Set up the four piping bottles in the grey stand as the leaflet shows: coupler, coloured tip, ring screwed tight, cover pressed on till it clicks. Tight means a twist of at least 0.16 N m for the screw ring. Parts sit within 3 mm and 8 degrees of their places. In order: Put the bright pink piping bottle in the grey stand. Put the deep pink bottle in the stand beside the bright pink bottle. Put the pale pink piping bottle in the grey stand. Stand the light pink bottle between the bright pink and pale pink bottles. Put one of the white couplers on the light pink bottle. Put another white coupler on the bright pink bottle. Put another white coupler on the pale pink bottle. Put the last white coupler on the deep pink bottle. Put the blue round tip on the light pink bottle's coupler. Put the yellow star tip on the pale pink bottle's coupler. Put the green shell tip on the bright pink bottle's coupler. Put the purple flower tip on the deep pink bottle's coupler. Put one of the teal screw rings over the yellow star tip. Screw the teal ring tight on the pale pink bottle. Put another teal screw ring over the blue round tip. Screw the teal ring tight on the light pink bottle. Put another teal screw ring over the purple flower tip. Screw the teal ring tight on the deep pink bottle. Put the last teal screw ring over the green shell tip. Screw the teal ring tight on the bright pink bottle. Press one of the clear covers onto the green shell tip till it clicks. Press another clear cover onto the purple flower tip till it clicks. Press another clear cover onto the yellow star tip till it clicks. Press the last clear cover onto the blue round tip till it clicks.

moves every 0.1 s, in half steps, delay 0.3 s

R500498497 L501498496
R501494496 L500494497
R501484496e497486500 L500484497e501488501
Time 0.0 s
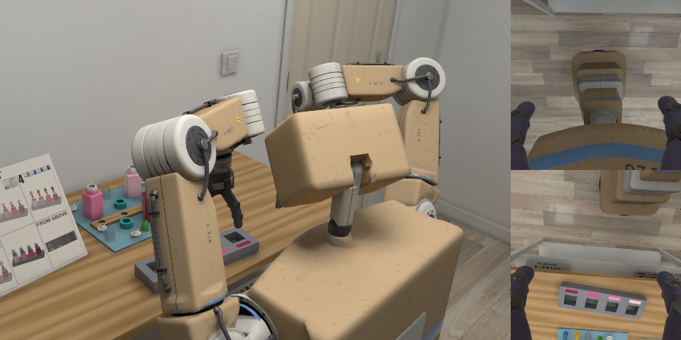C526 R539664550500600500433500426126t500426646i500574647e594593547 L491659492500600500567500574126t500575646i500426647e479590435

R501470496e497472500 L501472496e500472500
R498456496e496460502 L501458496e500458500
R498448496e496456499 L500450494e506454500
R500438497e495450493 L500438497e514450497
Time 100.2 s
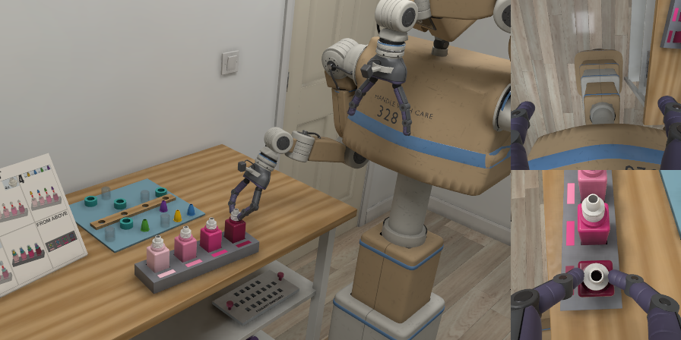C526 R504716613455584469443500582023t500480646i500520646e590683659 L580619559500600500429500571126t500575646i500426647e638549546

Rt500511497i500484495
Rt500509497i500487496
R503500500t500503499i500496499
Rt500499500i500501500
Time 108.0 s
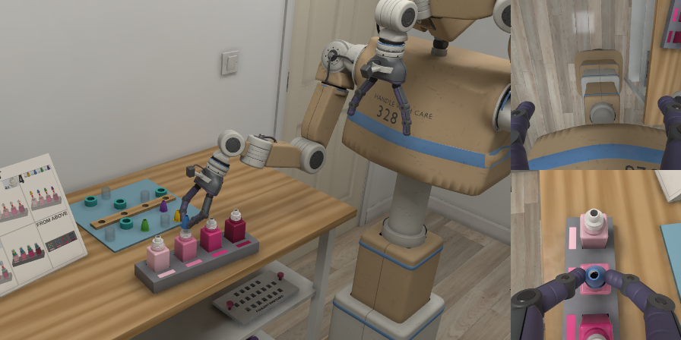C526 R471709587455584469442500582017t500482646i500516646e552678637 L580619559500600500429500571126t500575646i500426647e638549546

R503508503
R503504500
hold
Rt500508497i500488496
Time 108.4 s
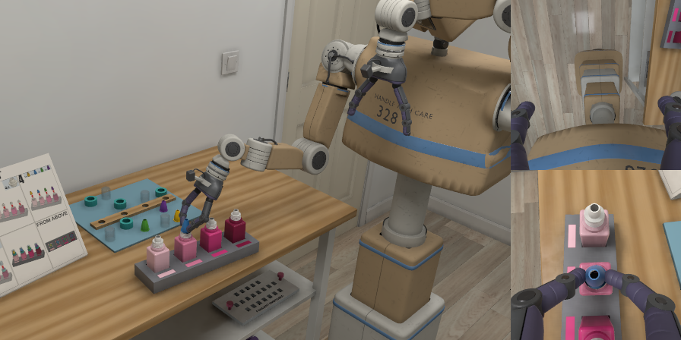C526 R471712587455584469442500582017t500483646i500516646e554679635 L580619559500600500429500571126t500575646i500426647e638549546

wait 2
Rt500504499i500494498
R504496501t500501500i500499500
Rt500498500i500502500
R503490500t500496500i500504500
R503472500t500493500i500507500
R501450501
R500440508i500503500
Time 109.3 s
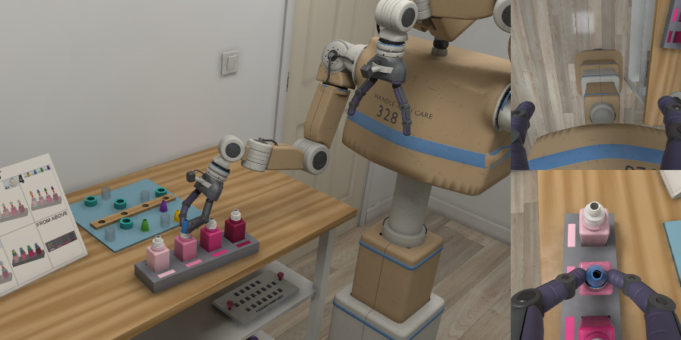C526 R471712587455584469442500582019t500482646i500518647e555679635 L580619559500600500429500571126t500575646i500426647e638549546

R498442517500504500500
R495472541500510500500
R492508565500518500500
R487534583500522500500
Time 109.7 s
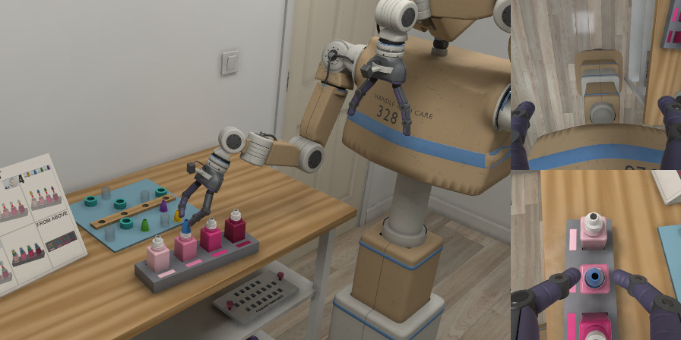C526 R471704587455584469442500582032t500476646i500524647e550678638 L580619559500600500429500571126t500575646i500426647e638549546

R486542590500524500500
R486546593500526500500
R486548593500526500500
R484548594501526501500
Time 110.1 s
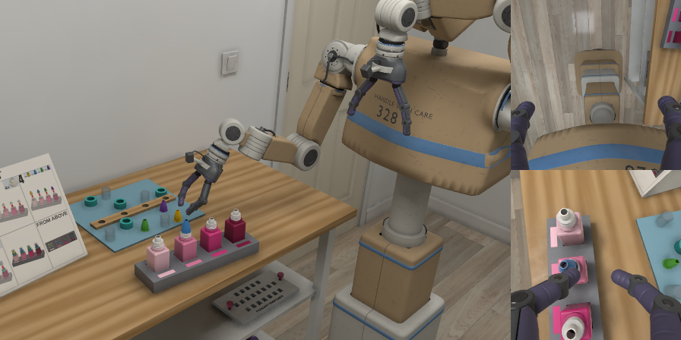C526 R469704599452584474451500587032t500475646i500524647e550680644 L580619559500600500429500571126t500575646i500426647e638549546

R484548594503524500500
R486546593501524501500
R486546590500524500500
R488544584500524500500
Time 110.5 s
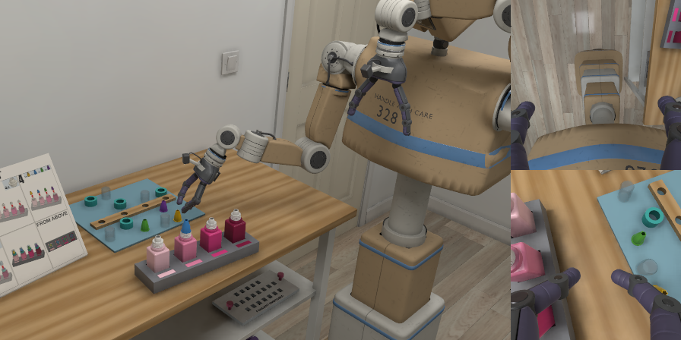C526 R465715618449584482468501595032t500475646i500524647e558682644 L580619559500600500429500571126t500575646i500426647e638549546

R489536571501520501500
R491526554501516501500
R495516536501510501500
R499506518
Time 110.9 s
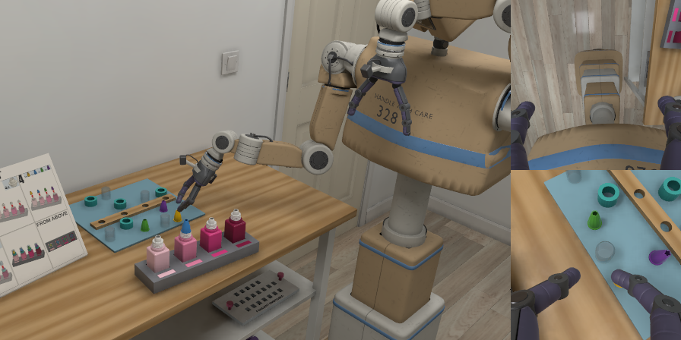C526 R462725637447584490483501599032t500475646i500524647e560682641 L580619559500600500429500571126t500575646i500426647e638549546

hold
hold
hold
R501520499500502500500e497500503
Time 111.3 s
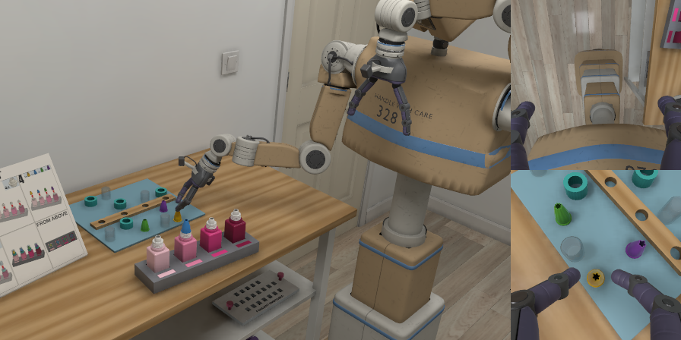C526 R460729646446584495491500600032t500475646i500524647e559681641 L579619559500600500429500571126t500575646i500426647e638549546

R501542499
R503548500
R504536498
R504520498
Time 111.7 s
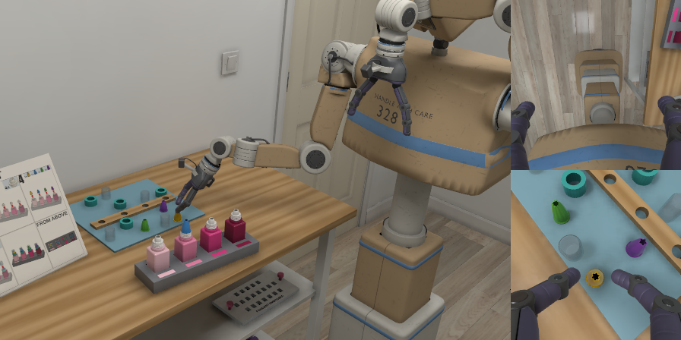C526 R460732645446584496492500600032t500475646i500524647e559681641 L580619559500600500429500571126t500575646i500426647e638549546

hold
hold
hold
R501498501t500504501i500494500
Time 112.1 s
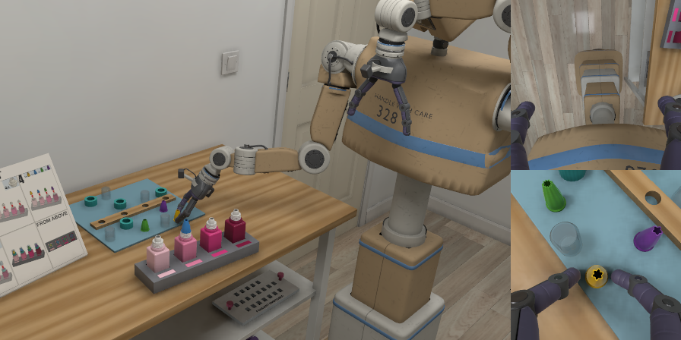C526 R460739645446584496492500600032t500475646i500524647e559681641 L580619559500600500429500571126t500575646i500426647e638549546

hold
R503496503t500505500i500494500
R503496503t500506500i500494500
Rt500506500i500494500
Rt500503500i500497500
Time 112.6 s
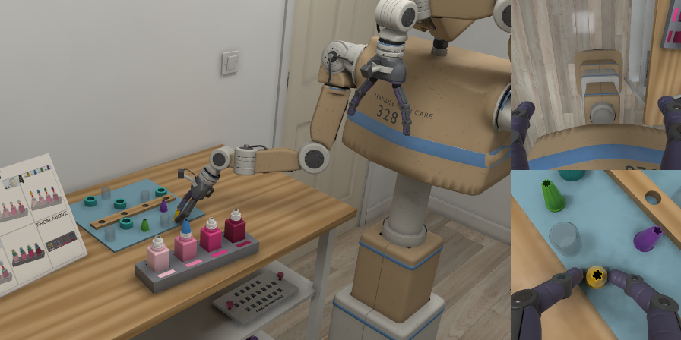C526 R460740645446584496492500600024t500479647i500520647e559681641 L580619559500600500429500571126t500575646i500426647e638549546

Rt500503498i500494497
Rt500506497i500489495
Rt500509496i500485494
Ri500487495
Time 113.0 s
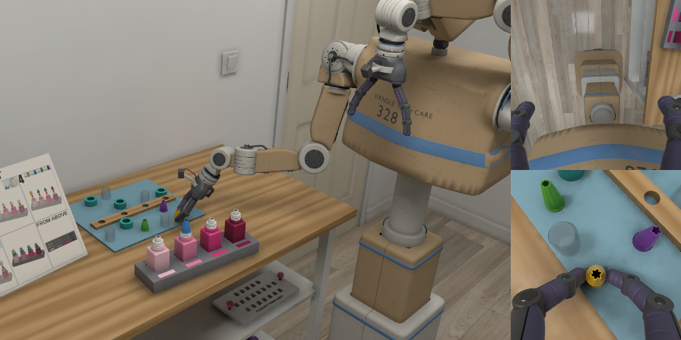C526 R460739646446584496492500600019t500482647i500517648e559681641 L580619559500600500429500571126t500575646i500426647e638549546

R503494500
R503490500t500509497
R503478494
R502460486500498500500
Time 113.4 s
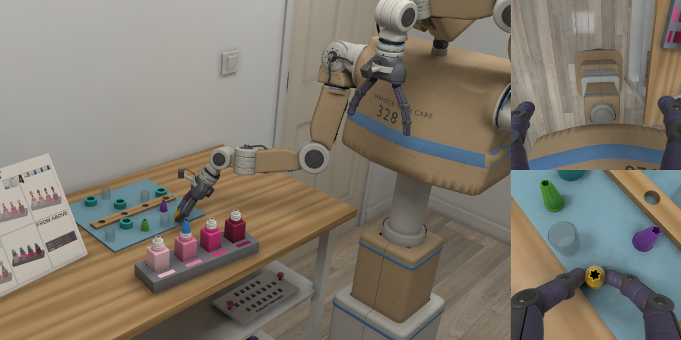C526 R460740646446584496492500600017t500482646i500516646e559681641 L580619559500600500429500571126t500575646i500426647e638549546

R504442466500492500500
R503428443500486500500
R502426421500482500500
R501434407500478500500
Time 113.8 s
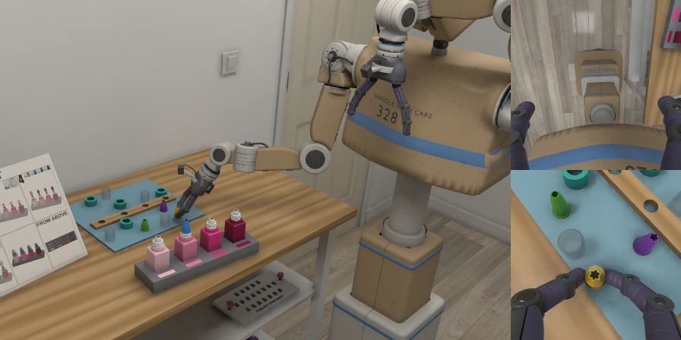C526 R460734644446584495491500600017t500482646i500516646e559681640 L580619559500600500429500571126t500575646i500426647e638549546

R504442398500474500500
R504444398500476500500
R502442397500476500500
R502442397499474499500
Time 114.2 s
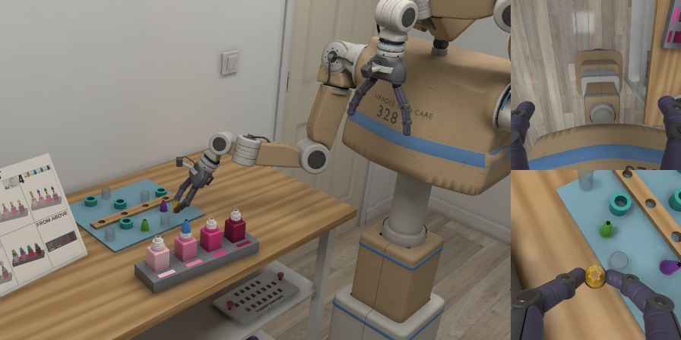C526 R460721627447584488478500597017t500482646i500516646e557681641 L580619559500600500429500571126t500575646i500426647e638549546

R502448397499474499500
R504454395499474501500
R504468398499476501500
R506484402499476499500
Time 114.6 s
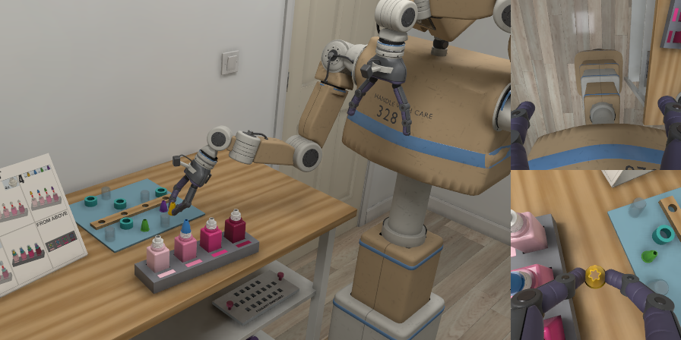C526 R460710605450584479461500592017t500482646i500516646e550678639 L579619559500600500429500571126t500575646i500426647e638549546

R503496419499480499500
R504502442499486501500
R504504466499492501500
hold
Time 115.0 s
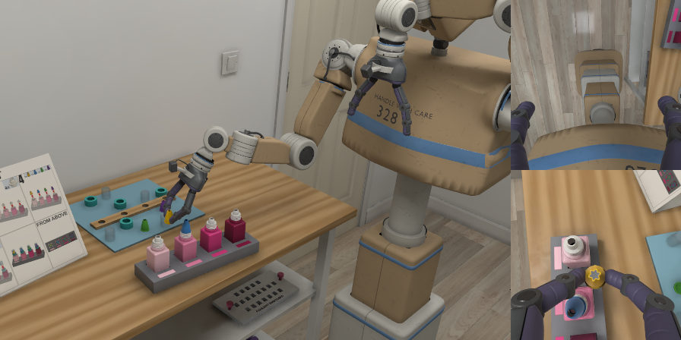C526 R460706585455584471446500584017t500482646i500516646e545673631 L580619559500600500429500571126t500575646i500426647e638549546

hold
hold
hold
R491498489
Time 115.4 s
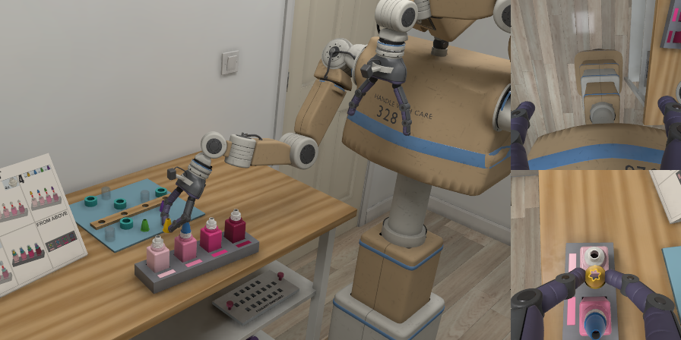C526 R460707578456584469442500581017t500482646i500516646e544670626 L580619559500600500429500571126t500575646i500426647e638549546

R481502480
R475502474
R478500480
R488500489
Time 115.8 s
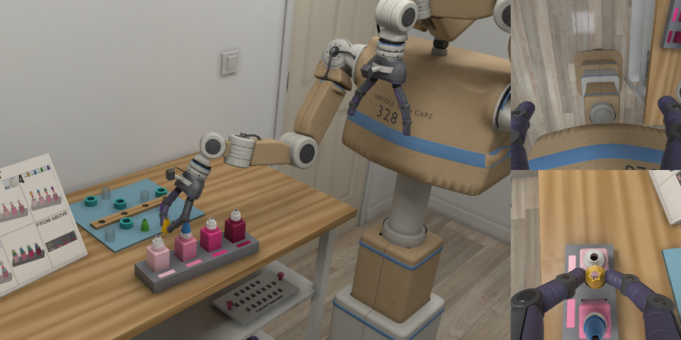C526 R458707577456584468442500581017t500482646i500516646e544670625 L580619559500600500429500571126t500575646i500426647e638549546

R499502499
R504506501
R506510500
R503512500
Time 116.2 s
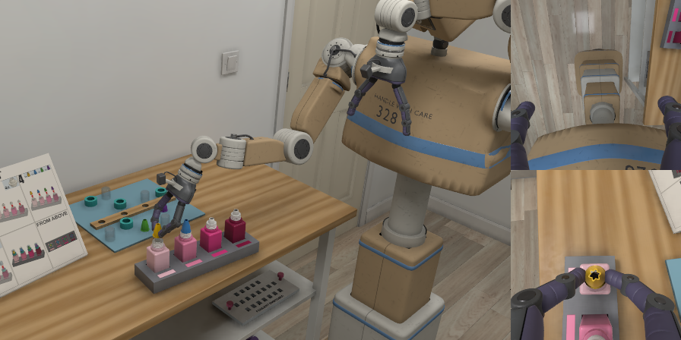C526 R454708573456584468442500581017t500482646i500516646e540665621 L579619559500600500429500571126t500575646i500426647e638549546

R503510500
R503506500
R504504501
hold
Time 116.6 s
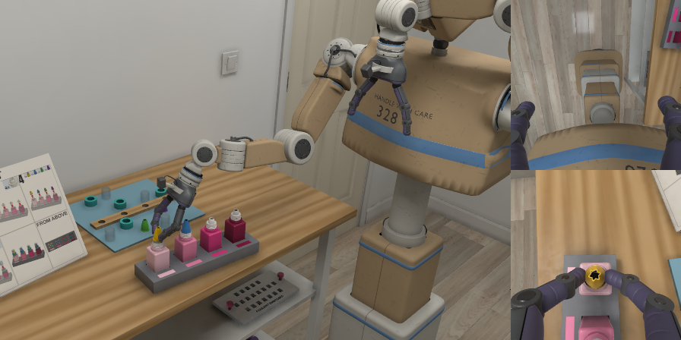C526 R454711573456584468442500581017t500482646i500516646e541666621 L580619559500600500429500571126t500575646i500426647e638549546

hold
hold
hold
hold
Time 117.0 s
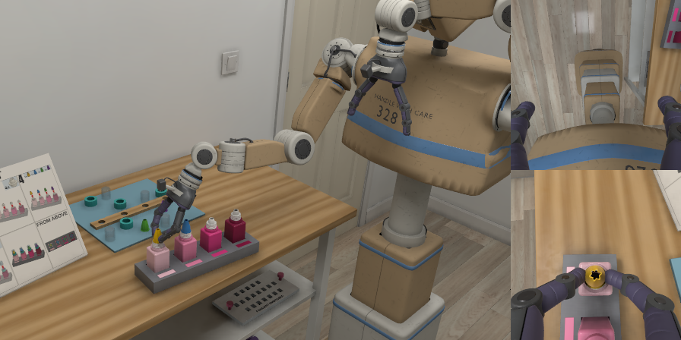C526 R454712573456584468442500581017t500482646i500516646e541666621 L580619559500600500429500571126t500575646i500426647e638549546

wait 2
Rt500505498i500493498
R503496500t500501500i500499500
R503494500t500498500i500502500
R503490500t500496500i500504500
R503472500t500493500i500507500
R503450503e486498506
R502438507t500497500
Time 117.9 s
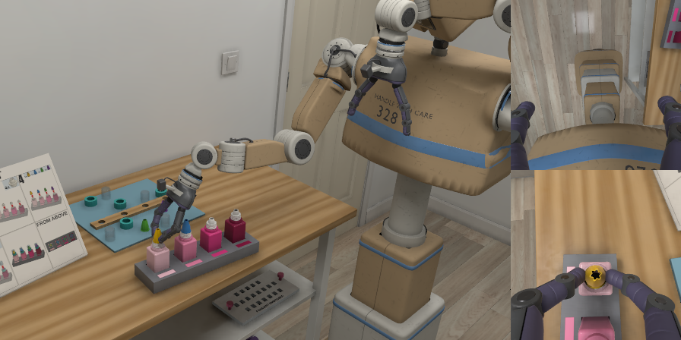C526 R454712573456584468442500581019t500481646i500517647e541666621 L580619559500600500429500571126t500575646i500426647e638549546

R499442516500502500500
R490472537500506500500
R483504563500512500500
R478532580500516500500
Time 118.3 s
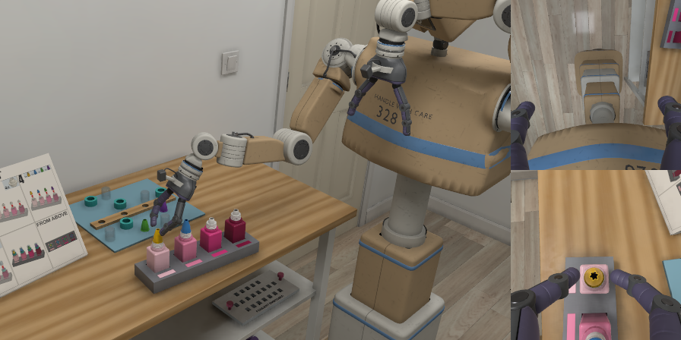C526 R454704574455584468442500581032t500475646i500523647e539666622 L580619559500600500429500571126t500575646i500426647e638549546

R478542586500516500500
R476546589500518500500
R477548590500518500500
R477548587500516500500
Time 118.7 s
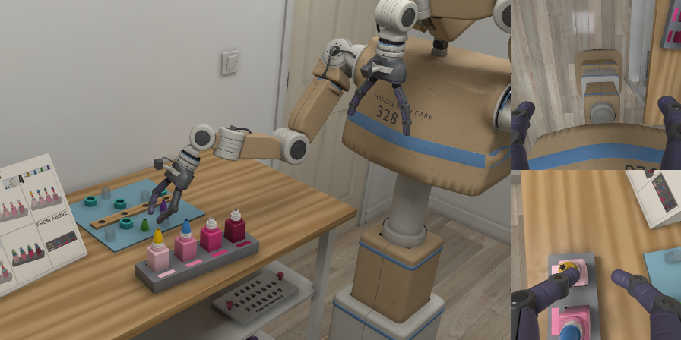C526 R451704585453584471448500585033t500475646i500524647e539668627 L580619559500600500429500571126t500575646i500426647e638549546

R476548589501516501500
R476546586501518501500
R477544587501518501500
R479540579500516500500
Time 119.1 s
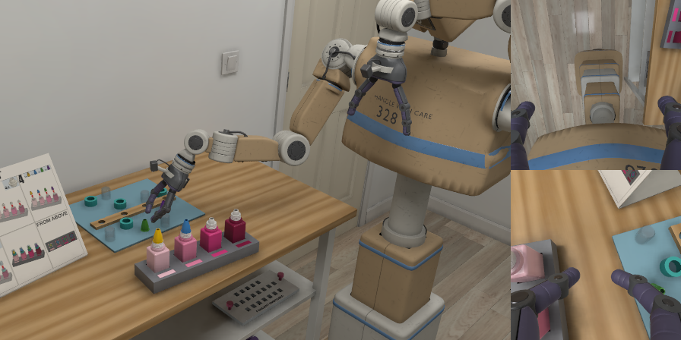C526 R445715604451584477458501591033t500475646i500524647e540671631 L580619559500600500429500571126t500575646i500426647e638549546

R482534567500512500500
R487524550501510501500
R493516534501506501500
R499506518 L506498500
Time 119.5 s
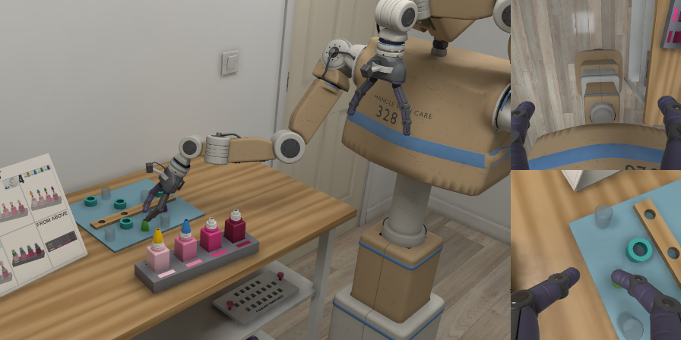C526 R439725621448584483469501595033t500475646i500524647e537671635 L579619559500600500429500571126t500575646i500426647e638549546

R503498506500502500500
hold
hold
R504520498
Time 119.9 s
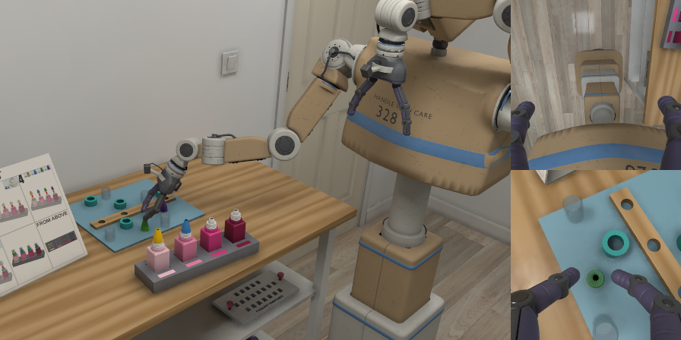C526 R437729629448584486474500597033t500475646i500524647e535671638 L580619559500600500429500571126t500575646i500426647e638549546

R504544498
R504548498
R503536500
R503520500
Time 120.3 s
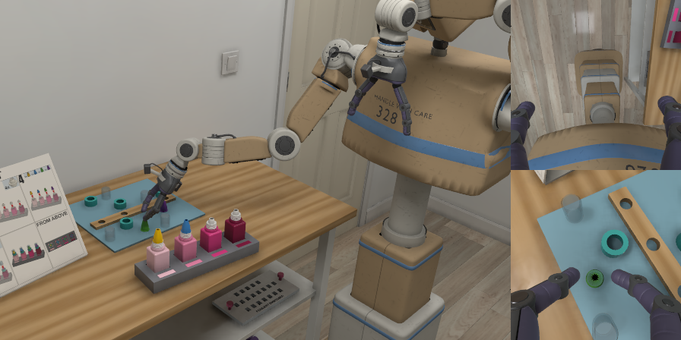C526 R437731629448584486475500597033t500475646i500524647e535671638 L580619559500600500429500571126t500575646i500426647e638549546

hold
hold
hold
Rt500505500i500494500
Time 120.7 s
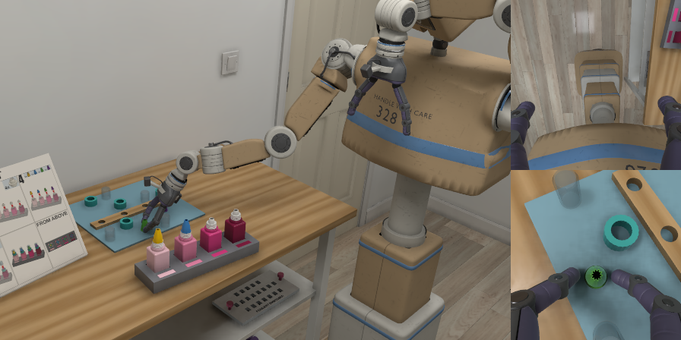C526 R437740629448584486475500597033t500475646i500524647e533670639 L580619559500600500429500571126t500575646i500426647e638549546

R504496501
Rt500505500i500494500
Rt500505500i500494500
R504494501t500505500i500494500
Rt500501499i500498499
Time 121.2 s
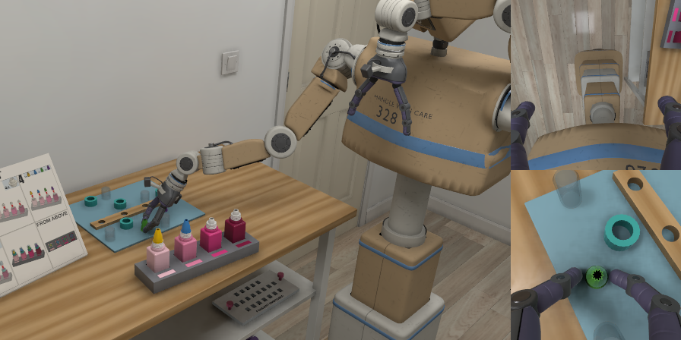C526 R437740629447584486475500597026t500478646i500521647e533670639 L580619559500600500429500571126t500575646i500426647e638549546

Rt500504498i500493497
Rt500507497i500488495
Rt500509497i500486495
R503492500i500487495
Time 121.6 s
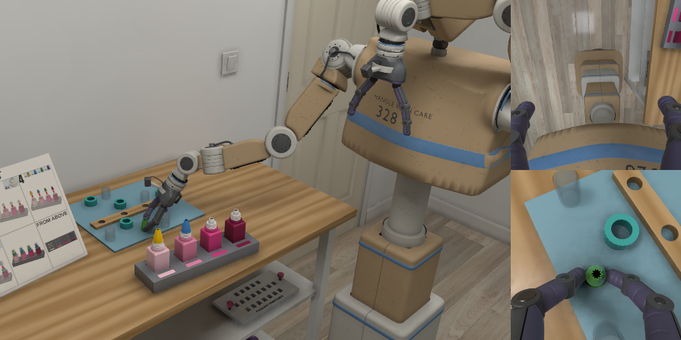C526 R437740629448584486475500597019t500482647i500518648e534670639 L580619559500600500429500571126t500575646i500426647e638549546

R506486500t500509497
R515476495500498500500
R528464487500496500500
R550452478501492501500
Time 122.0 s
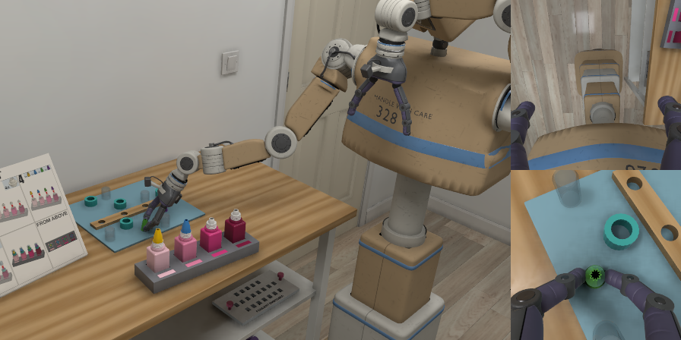C526 R437739629447584486475500597017t500482646i500515646e534670639 L580619559500600500429500571126t500575646i500426647e638549546

R571448470500488500500e569532490
R583446465500484500500e573530497
R586446462500484500500
R587446461500484500500
